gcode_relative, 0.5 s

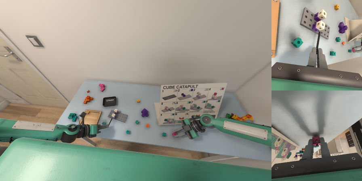R 353 -233 804, -20 68 -70, -96 -29 -1, 19. L 343 230 832, 48 -60 -65, -15 -78 61, 4. Base. Head 6 50. Camera 130 8 1486, 64 7 -77, 11 -99 0

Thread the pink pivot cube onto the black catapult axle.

T1 G91 G1 X-0.2 Y0.6 Z-2.8 A0.1 B0.2 C-0.1 S0.0
T2 G91 G1 X0.0 Y0.0 Z0.0 A0.0 B0.0 C0.0 S0.3
